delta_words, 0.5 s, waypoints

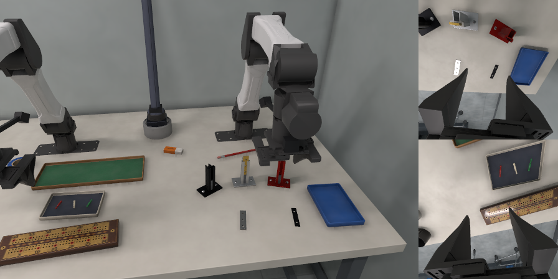R -428 421 516, 1 100 0, 100 -1 8, 75. L 162 420 594, 6 100 1, 100 -6 4, 75. Camera 548, 0 52 85, 100 1 0

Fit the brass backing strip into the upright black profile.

L left 14 down 3 away 16 tipnear 3 ccw 1 close 35
